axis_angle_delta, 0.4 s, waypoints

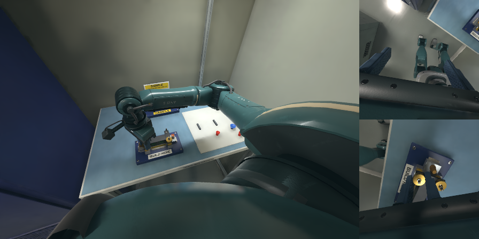R 385 -80 76, 0 0 -100, 96 29 0, 24. L 300 217 337, 0 0 -100, 0 -100 0, 110. Base. Head -34 46. Camera 96 -46 478, 58 -40 -71, -57 -82 0

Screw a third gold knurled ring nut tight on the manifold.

right position: 0.1 -0.1 -0.2; rotation: 0.00 0.00 -1.00 11.3; gripper: 0.0
left position: 0.0 0.0 0.0
base: 0.0 0.0 0.0
head: 0.1 -0.1
